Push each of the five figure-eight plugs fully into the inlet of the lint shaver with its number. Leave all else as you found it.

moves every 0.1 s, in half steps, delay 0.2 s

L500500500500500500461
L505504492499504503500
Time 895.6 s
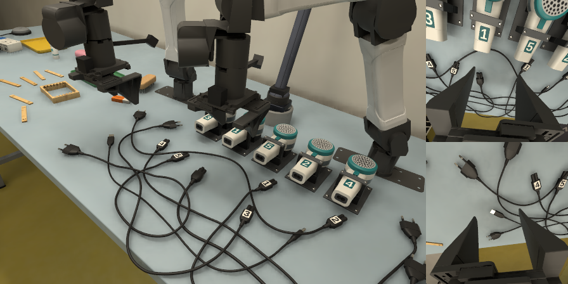C534 R455583412502600502583499444075 L521583384502600501582499443075

L515508477496508506500
L528516464494514506500
L535518455493520509500
L540524447493524509500
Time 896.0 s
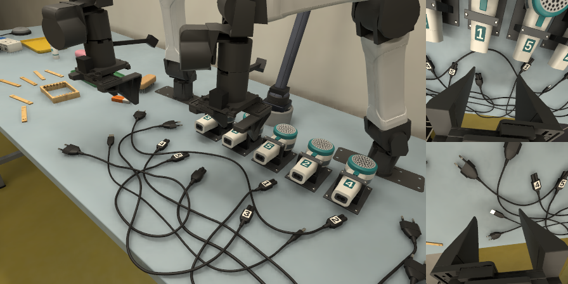C534 R455583412502600502583499444075 L524585381500600499580500439075

L546530439491528512500
L548534438491528510500
L545534443491526510500
L535532455492520507500
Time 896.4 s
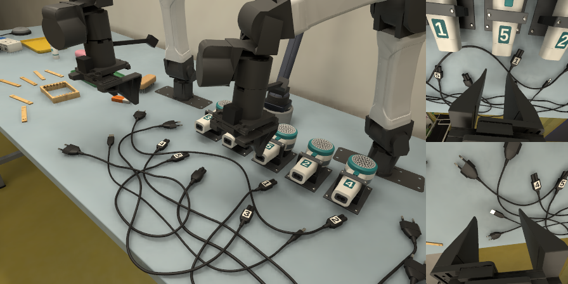C534 R455583412502600502583499444075 L532592370493600495567501426036

L523532470496514506500
L515530482497510503500
L511530490499506498500
L507520495
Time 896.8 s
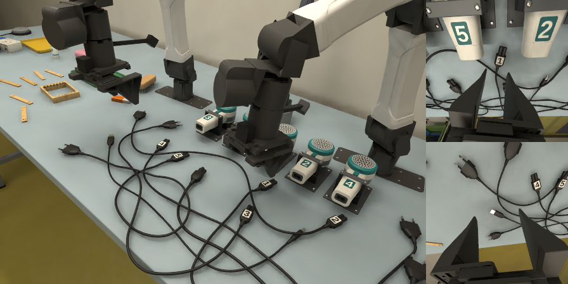C534 R455583412502600502583499444075 L536598365491599494560501420036

L503514497501500497500
hold
hold
L504512501
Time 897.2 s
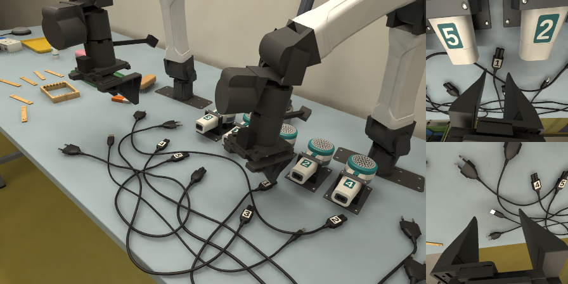C534 R455583412502600502583499444075 L536599365491599494560501420036

L504522505
L503536509499498496500
L505542507
L504540505
L501532504
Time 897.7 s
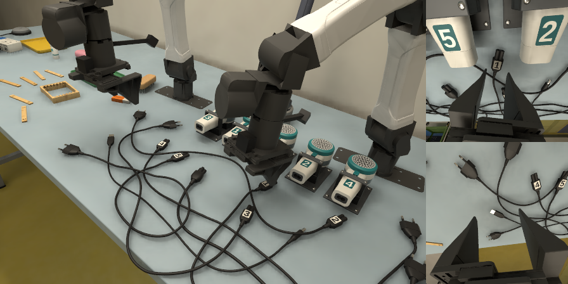C534 R455583412502600502583499444075 L536603366491599494560500420036

L501524504
L503518503
hold
hold
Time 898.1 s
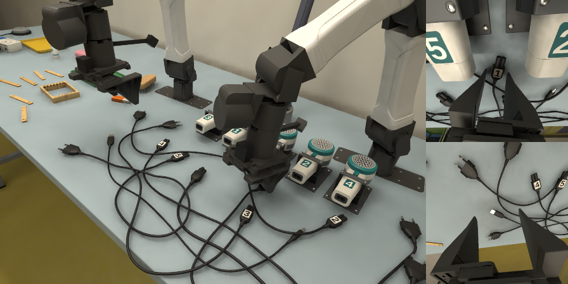C534 R455583412502600502583499444075 L536607366491599493560500420036

L506510504501500497464
hold
hold
L507510502499500496500
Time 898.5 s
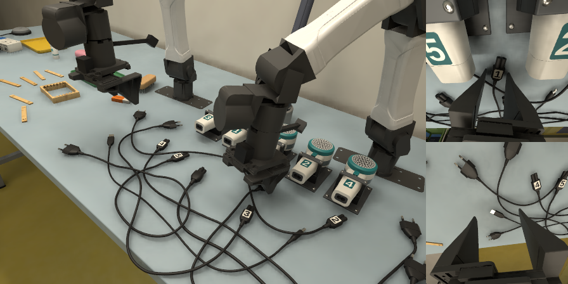C534 R455583412502600502583499444075 L536607366490599494560501420025

L504508501
L502492499497500499500
L497476499496500501500
L495464498497500503500
L493456498
L490454497
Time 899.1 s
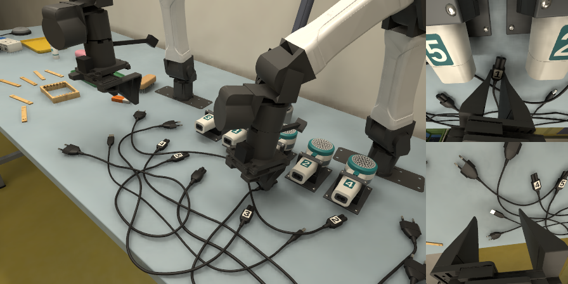C534 R455583412502600502583499444075 L537605366492599494560500420019

L493460498
L493472498
hold
hold
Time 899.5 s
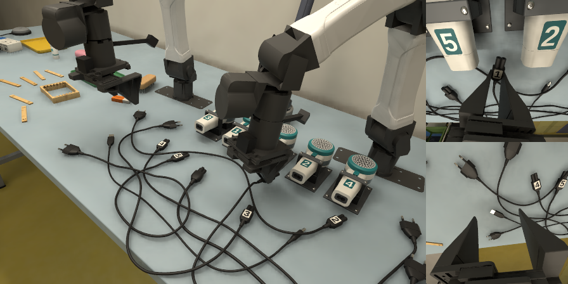C534 R455583412502600502583499444075 L536600366490599494560501420019

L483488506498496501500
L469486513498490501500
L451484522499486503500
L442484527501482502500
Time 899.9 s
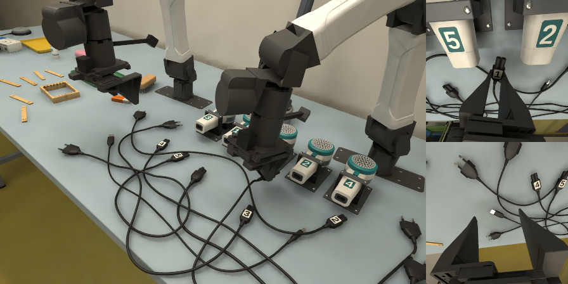C534 R455583412502600502583499444075 L534599367490599493562501422019

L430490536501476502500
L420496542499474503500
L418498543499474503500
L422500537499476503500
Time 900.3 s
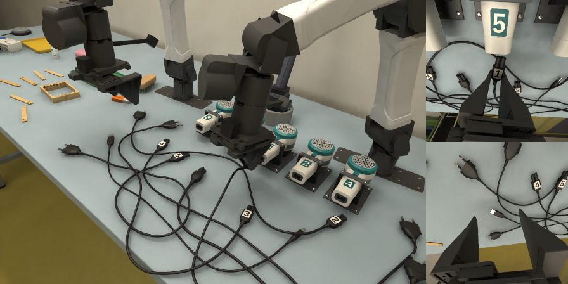C534 R455583412502600502583499444075 L523596372489599492571503430019

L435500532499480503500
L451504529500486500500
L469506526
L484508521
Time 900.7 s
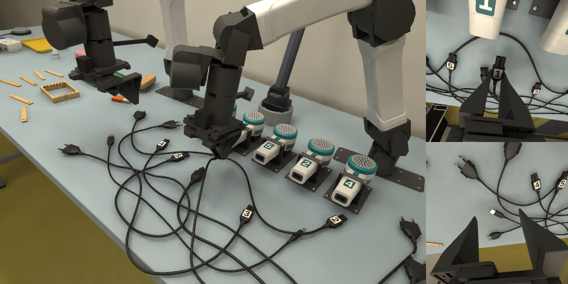C534 R455583412502600502583499444075 L510596379487599491580505440019

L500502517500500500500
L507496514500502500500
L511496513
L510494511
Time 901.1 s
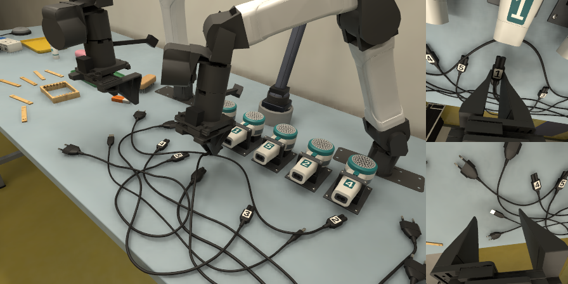C534 R455583412502600502583499444075 L508597382488599491581505442019

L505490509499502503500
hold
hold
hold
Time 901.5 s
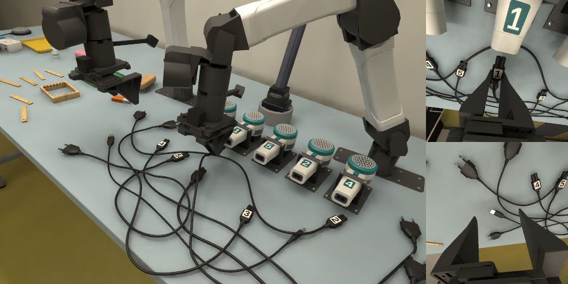C534 R455583412502600502583499444075 L509597384489599491581504441019

L500496500502500499500
L501500496505500496500
L497500497507500495500
L494502496509500495500
L494504496511500494500
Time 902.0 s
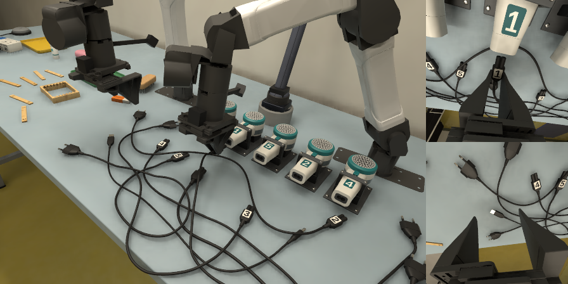C534 R455583412502600502583499444075 L510597384491599493581504441019

L499504496510500492500
L499504498507500495500
L498500501506500498500
L502494506502502499500
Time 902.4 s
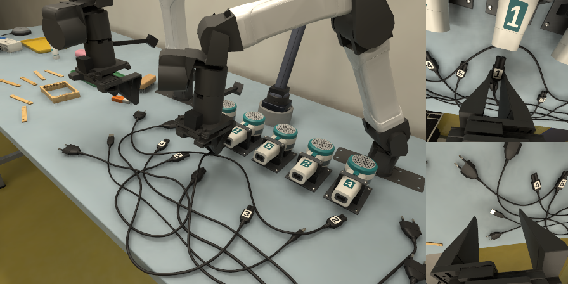C534 R455583412502600502583499444075 L509597383494600498581504442019

L506488511501504502500
L505488509
L505490509
hold
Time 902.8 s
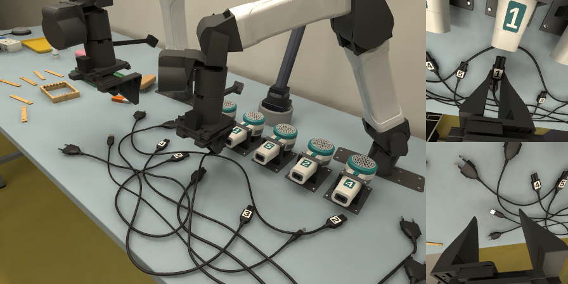C534 R455583412502600502583499444075 L510597384494600499581504441019

hold
hold
L505488513501504502500
L507488519501506502500
L509488520501506502500
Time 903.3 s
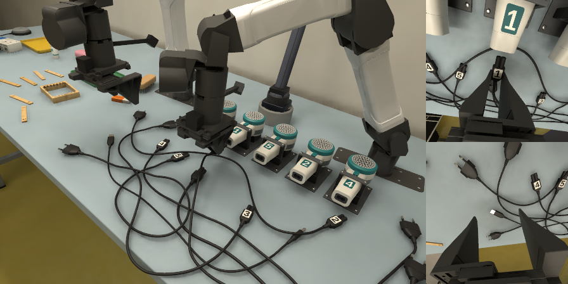C534 R455583412502600502583499444075 L510597385495600499580504441019

L509488518501506502500
L508490516
L507490514
L508492510500504500500
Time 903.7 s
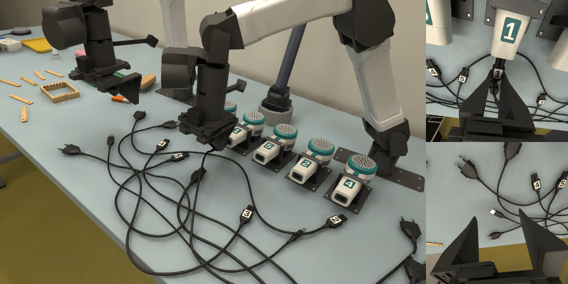C534 R455583412502600502583499444075 L511596387495600499579504439019

L509492512502504499500
L518492519504504494500
L529492526507504491500
L529492528507504491500
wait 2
L529502521508502487500
L531510516509502484500
L533514516508502482500
L535516513
L536516512508502480500
L539518514
L542512523511502479500
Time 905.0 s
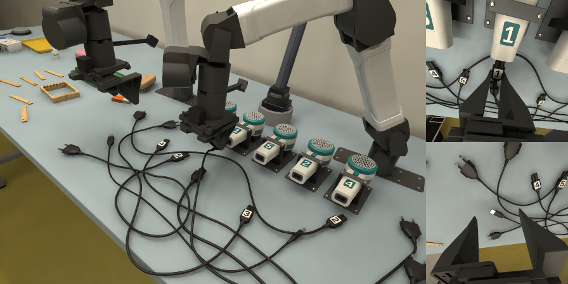C534 R455583412502600502583499444075 L512597387495600499579503438019

L546506532515502477500
hold
hold
L536504517
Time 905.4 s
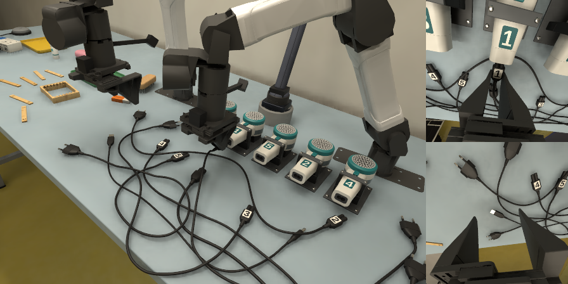C534 R455583412502600502583499444075 L514597389499600503579502438019

hold
L537504521508504482500
L556494542514506480500
L579482565518508474500
L605474585527508463500
L636466604536510447500
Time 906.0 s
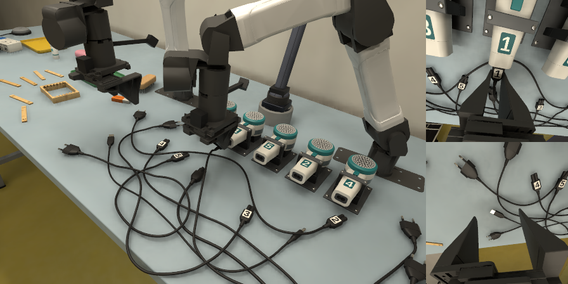C534 R455583412502600502583499444075 L514597390498600503579504438019

L661454622545510430500
L684444637554510419500
L694438642556510414500
L692436641556508414500
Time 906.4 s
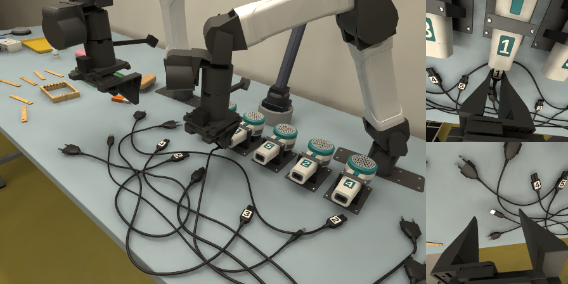C534 R455583412502600502583499444075 L516597392499600504578503438019

L668450624549508425500
L639464603539506439500
L611474583531506450500
L585482565523506464500
L557488545515506477500
L530492523507504489500
L499492503497500503500
L477492485490500512500
L487492492494500506500
L501492504499502503500
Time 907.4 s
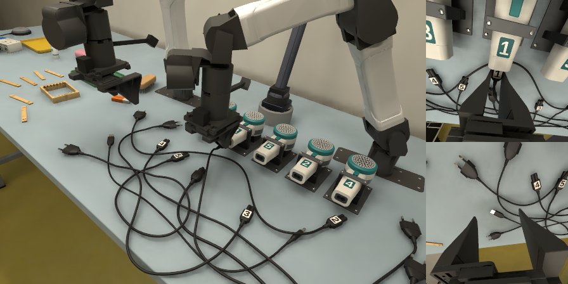C534 R455583412502600502583499444075 L514597390497600502579503438019

L504492505500502500500
hold
hold
L501494504499502503517
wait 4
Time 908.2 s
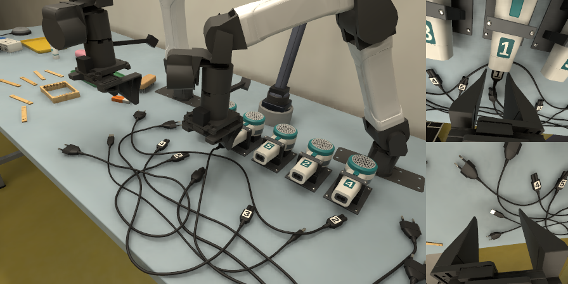C534 R455583412502600502583499444075 L514597390497600502579503438036

hold
R488500509499500503500 L499474498501500502492
R475498518498498505500 L495458491
R461498527496498508500 L478454487498504505500
R451496535495498508500 L457466482494508506500
R438496540495498508500 L434484482490514508500
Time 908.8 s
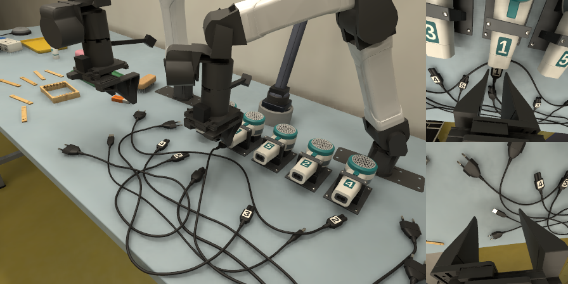C534 R451583414500600501583500445075 L514592390497600501578503438028

R433496544495496508500 L417502488486520509500
R436498540495496510500 L405508485485524512500
R445498537495496508500 L402510487485526512500
R459498528496498508500 L413516489486524509500
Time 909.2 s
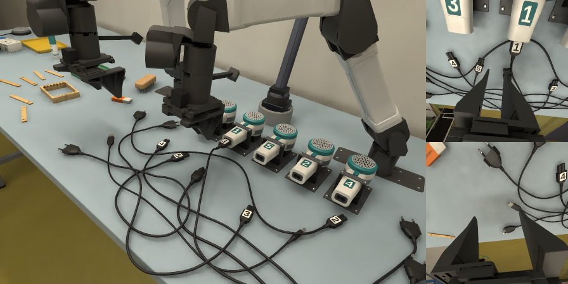C534 R439583421496600498584502446075 L499590387488599495571505430028

R469496520 L433526490488520507500
R483496512 L460538495491514499500
L482544496495508493500
L496542499
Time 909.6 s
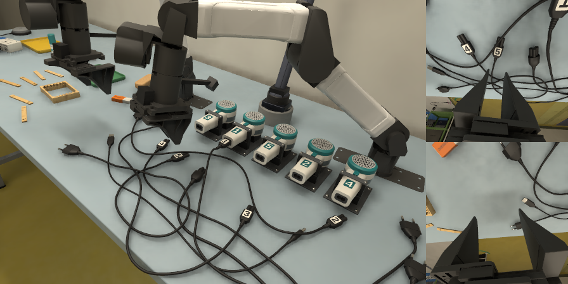C534 R434583425494600497584504447075 L484593385481598490562504421028

R494496502 L500532500497502492500
L499522498498502494500
hold
hold
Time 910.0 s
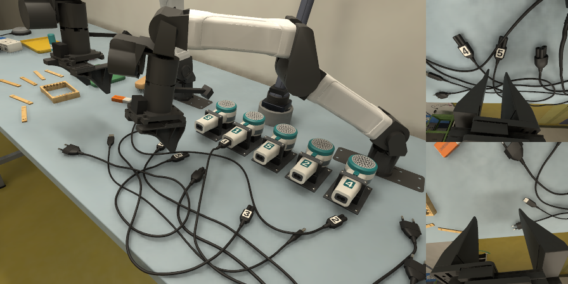C534 R434583425494600497584504447075 L483597384483598490561502421028

hold
L498506494501500502500
L495508491501500504500
L498516494501500504500
